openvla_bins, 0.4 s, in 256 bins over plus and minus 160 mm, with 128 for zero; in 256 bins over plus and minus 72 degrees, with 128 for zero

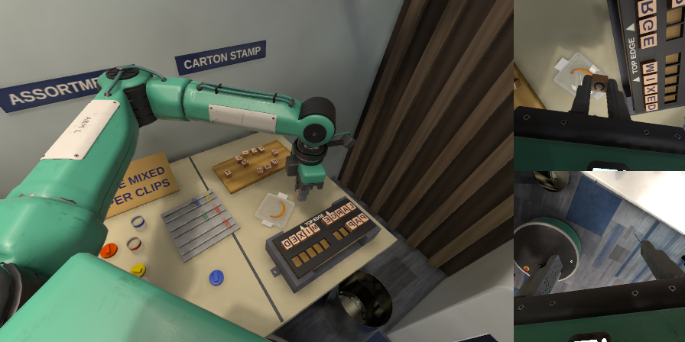R 601 179 177, 0 70 71, 93 26 -26, 110. L 111 53 569, 0 70 71, 10 71 -70, 21. Base. Head 22 45. Camera 560, 0 -70 -71

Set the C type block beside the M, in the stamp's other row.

128 128 128 128 128 128 255 160 179 84 128 104 104 0 128 128 128 128 128
